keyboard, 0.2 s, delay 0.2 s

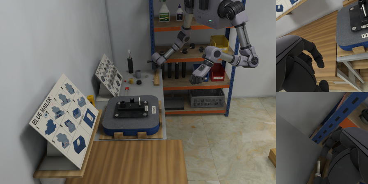R 90 1131 2226, 0 100 0, 1 0 100, 24, tips 16 19 109, 23 74 110, 5 43 74, -11 40 66, -27 38 60. L 323 805 1355, 0 100 0, 90 0 44, 13, tips 16 -27 108, 23 -66 109, 5 -44 74, -11 -40 66, -27 -38 59. Base. Camera 1143, -4 52 85, 100 7 0

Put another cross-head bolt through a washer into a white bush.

R> f1
